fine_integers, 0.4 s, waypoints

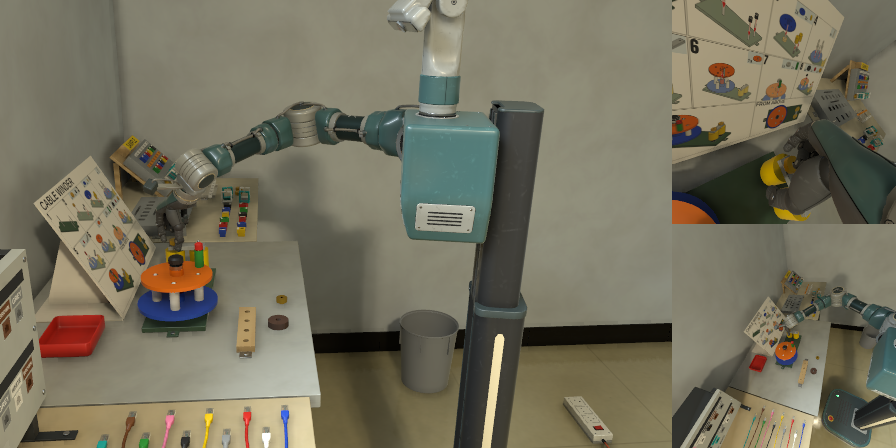R 645 -161 929, 0 1 -100, 75 -66 0, 32, tips 15 17 124, 14 85 125, 6 43 74, -10 40 66, -21 39 60. Base. Camera 133 1171 1456, 9 -94 -32, -99 -10 3
64467,-16070,92895,-28583,-12917,-44,3215,1513,1722,12440,1450,8532,12496,589,4341,7391,-976,4013,6603,-2111,3862,5986,0,0,0

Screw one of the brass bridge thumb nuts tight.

64607,-18766,92836,-28682,-12931,-173,2860,1520,2059,12441,1502,8453,12560,587,4342,7402,-981,4019,6602,-2087,3856,5991,16,26,12
